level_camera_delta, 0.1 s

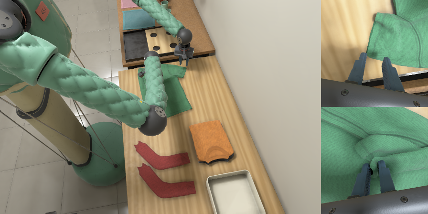R -103 1054 892, 0 100 0, -73 0 68, 16. L 85 1013 1010, 0 100 0, -96 0 28, 30. Base. Camera 1073, -5 83 56, 100 6 0

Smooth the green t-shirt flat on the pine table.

R498500501500500500497 L500500500500500500500 B500500500
